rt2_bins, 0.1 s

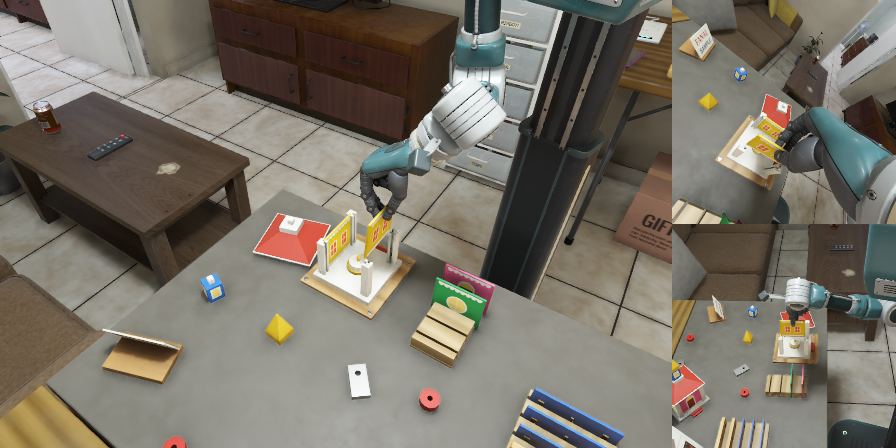R 344 -71 920, 3 3 -100, 27 -96 -2, 0, tips 15 39 125, 22 53 124, 5 53 124, -10 40 67, -21 39 60. Base. Camera 782 314 1425, -48 -55 -68, -75 67 -1

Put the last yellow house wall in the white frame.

0 127 129 127 133 130 127 254 128 128 128 128 128 128 128 128 128 128 128 128 128 128 128 128 128 128
